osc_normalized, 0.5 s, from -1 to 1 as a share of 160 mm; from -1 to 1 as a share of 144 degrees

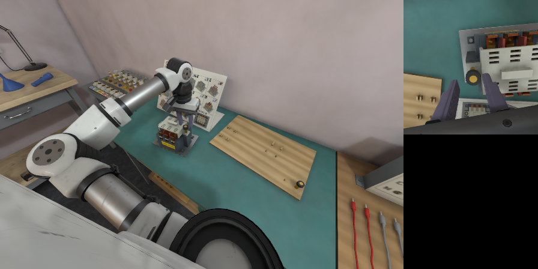R 635 241 154, 0 -1 -100, -4 100 -1, 36. Base. Head 20 47. Camera 245 27 552, 64 23 -73, 34 -94 0

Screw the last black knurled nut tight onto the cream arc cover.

[-0.066, -0.543, 0.018, 0.001, -0.001, 0.164, 0.34, 0.000, 0.000, 0.000, 0.000, 0.000]
